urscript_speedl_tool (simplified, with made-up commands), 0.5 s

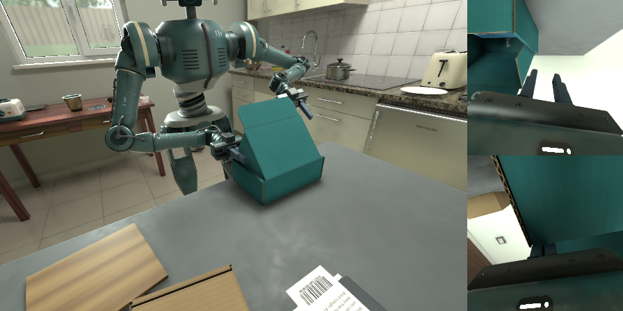R 21 299 538, 52 -1 -85, 85 1 52, 2. L 238 243 722, 32 44 -84, 95 -17 27, 32. Base. Camera 1203, -2 47 88, 100 4 0

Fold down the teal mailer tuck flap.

right: speedl(in_tool([0.000, 0.000, 0.000, 0.00, 0.00, 0.00]), a=5)
right: rq_move(254)
left: speedl(in_tool([-0.124, 0.064, -0.004, 0.37, 0.30, 0.49]), a=5)
left: rq_move(122)
set_base([0.000, 0.000, 0.000])
